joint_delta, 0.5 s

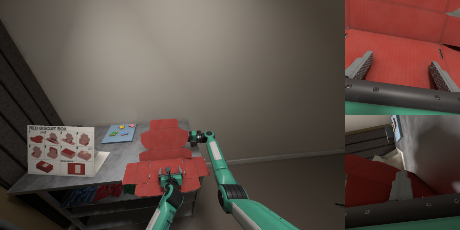R joints 40 5 5 53 78 -86 4, 751 -129 952, 20 96 -20, -4 -20 -98, 0. L joints 2 -8 -38 98 -48 -53 47, 576 -41 877, 91 -1 -42, -1 -100 0, 108. Torso joints 729. Base. Camera 140 -11 1544, 85 -9 -52, -11 -99 0

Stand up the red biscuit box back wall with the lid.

R477523450570524334505500 L503499505484518489490500 T499 B500500500
